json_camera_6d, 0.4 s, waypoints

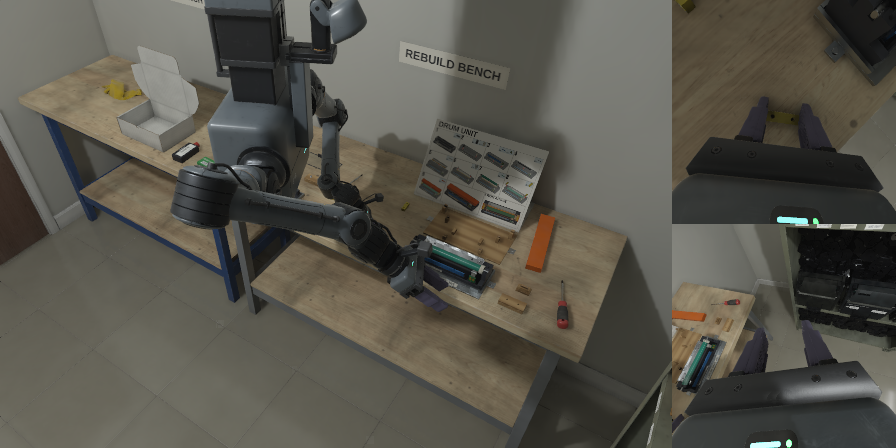R 226 154 1152, 77 55 33, -16 66 -73, 49. L 145 36 1893, 53 61 59, 5 67 -74, 43. Base. Camera 1316, -2 -74 -67
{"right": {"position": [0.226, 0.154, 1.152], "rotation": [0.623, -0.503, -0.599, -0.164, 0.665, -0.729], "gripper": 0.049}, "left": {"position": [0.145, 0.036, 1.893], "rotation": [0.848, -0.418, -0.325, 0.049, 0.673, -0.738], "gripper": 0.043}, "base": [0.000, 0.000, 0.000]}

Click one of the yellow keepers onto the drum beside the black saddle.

{"right": {"position": [0.226, 0.154, 1.152], "rotation": [0.623, -0.509, -0.594, -0.151, 0.667, -0.730], "gripper": 0.049}, "left": {"position": [0.149, 0.029, 1.879], "rotation": [0.848, -0.417, -0.328, 0.046, 0.674, -0.737], "gripper": 0.034}, "base": [0.000, 0.000, 0.000]}
